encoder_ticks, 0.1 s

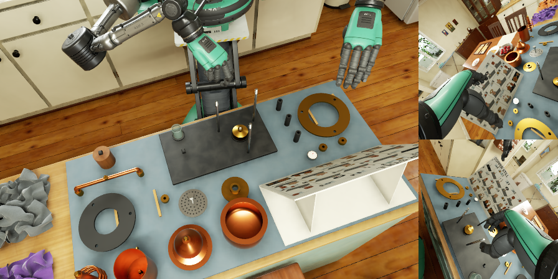R joints 80 39 -57 125 73 -85 33, 388 -7 264, 2 0 -100, 68 73 1, 35, tips 15 22 124, 24 72 125, 6 73 126, -10 40 66, -21 39 60. L joints 86 78 -52 111 90 -75 12, 478 298 345, 13 -5 -99, -92 37 -14, 96, tips 15 12 123, 21 -106 124, 4 -106 125, -13 -107 122, -28 -104 102. Torso joints 309. Base. Camera 997 -41 929, -52 -1 -85, 9 99 -7
2961,2487,1402,3472,2881,1076,2427,35,15,22,124,24,72,125,6,73,126,-10,40,66,-21,39,60,3028,2931,1461,3311,3074,1191,2187,96,15,12,123,21,-106,124,4,-106,125,-13,-107,122,-28,-104,102,309,0,0,2048

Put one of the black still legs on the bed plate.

2986,2379,1364,3433,2846,1064,2464,36,15,22,124,24,72,125,6,73,126,-10,40,66,-21,39,60,3024,2936,1461,3308,3084,1194,2174,96,15,12,123,21,-106,124,4,-106,125,-13,-107,122,-28,-104,102,309,0,0,2048
